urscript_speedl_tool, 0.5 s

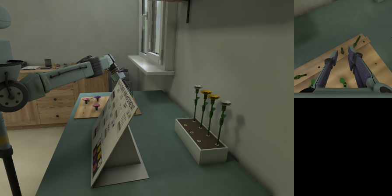R -120 355 1226, 55 82 -18, -31 0 -95, 30. Base. Camera 465, 1 31 95, 100 -2 0

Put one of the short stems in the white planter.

speedl(in_tool([0.012, -0.001, 0.039, 0.00, 0.00, 0.00]), a=5)
rq_move(191)
set_base([0.000, 0.000, 0.000])
